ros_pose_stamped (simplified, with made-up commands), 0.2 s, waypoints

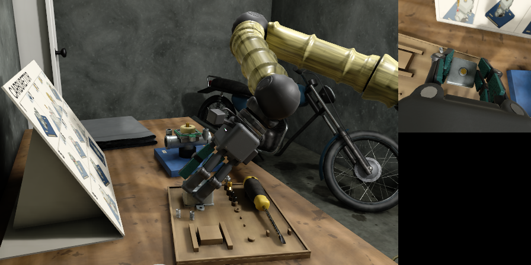R 702 10 870, 68 5 -73, 7 -100 0, 55. Camera 746 655 1164, -8 -96 -28, -100 8 1
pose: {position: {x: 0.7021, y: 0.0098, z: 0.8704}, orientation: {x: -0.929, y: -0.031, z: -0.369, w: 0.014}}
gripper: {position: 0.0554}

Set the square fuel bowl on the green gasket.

pose: {position: {x: 0.7017, y: 0.0108, z: 0.8701}, orientation: {x: -0.929, y: -0.031, z: -0.369, w: 0.014}}
gripper: {position: 0.0458}
